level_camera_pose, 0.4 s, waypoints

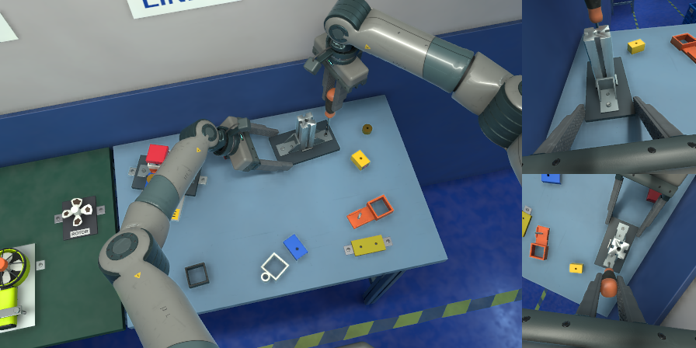R 140 943 641, 0 100 0, -53 0 85, 27. L 18 1105 599, 70 67 24, 33 0 -95, 94. Base. Camera 1123, -3 90 43, 100 3 0
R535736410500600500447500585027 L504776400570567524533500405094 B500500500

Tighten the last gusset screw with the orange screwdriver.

R535737410500600500547500588017 L504776400571567524533499405088
